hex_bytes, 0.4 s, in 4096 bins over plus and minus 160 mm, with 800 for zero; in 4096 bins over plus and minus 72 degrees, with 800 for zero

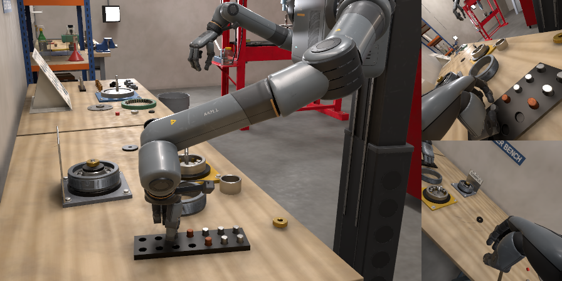R -31 225 1639, 0 100 1, -89 0 -47, 17, tips 17 30 124, 25 63 125, 6 63 125, -13 40 67. L -82 471 827, 0 100 1, 8 1 -100, 7, tips 17 -30 107, 25 -62 109, 6 -44 75, -13 -41 67. Camera 492, 0 30 95, 100 0 0

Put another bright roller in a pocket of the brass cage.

800800800800800800D3C800800800800800800800800800800800800800800800800800800FFF8008008007FA841801800800800800800800
